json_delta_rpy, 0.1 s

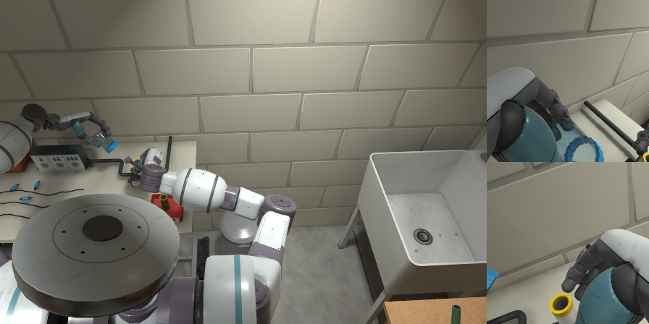R 758 180 121, 35 65 -67, 88 -48 0, 48, tips 21 23 153, 30 92 154, 6 92 154. L 843 333 188, -25 -61 -75, -92 39 0, 41, tips 21 -27 153, 29 -91 154, 6 -87 153. Base. Camera -195 -202 1205, 66 -3 -75, -4 -100 0

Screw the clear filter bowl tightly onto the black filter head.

{"right": {"position": {"x": -1.6, "y": -3.3, "z": 13.5}, "grip": 0.40}, "left": {"grip": 0.22}}
